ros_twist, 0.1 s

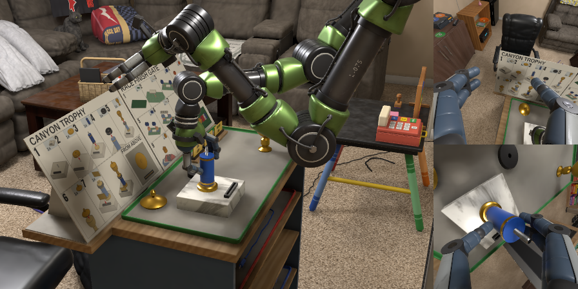R 541 95 928, -19 -48 -86, -31 -80 51, 43, tips 0 -30 145, 12 30 147, -12 29 147. L 648 320 1228, 81 14 -57, 17 -98 0, 87, tips 0 53 146, 12 -51 147, -12 -52 147. Base. Camera -16 1388 1614, 34 -84 -41, -93 -37 -1

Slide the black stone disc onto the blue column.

right_twist: {linear: {x: -0.006, y: -0.002, z: -0.004}, angular: {x: 0.01, y: 0.00, z: 1.62}}
right_gripper: {position: 0.053}
right_thumb: {thumb_x: 0.000, thumb_y: -0.018, thumb_z: 0.006}
right_index: {index_x: 0.000, index_y: 0.014, index_z: 0.005}
right_middle: {middle_x: 0.000, middle_y: 0.028, middle_z: 0.005}
left_twist: {linear: {x: 0.000, y: 0.000, z: 0.000}, angular: {x: 0.00, y: 0.00, z: 0.00}}
left_gripper: {position: 0.087}
left_thumb: {thumb_x: 0.000, thumb_y: 0.000, thumb_z: 0.000}
left_index: {index_x: 0.000, index_y: 0.000, index_z: 0.000}
left_middle: {middle_x: 0.000, middle_y: 0.000, middle_z: 0.000}
cmd_vel: {linear: {x: 0.000, y: 0.000}, angular: {z: 0.00}}
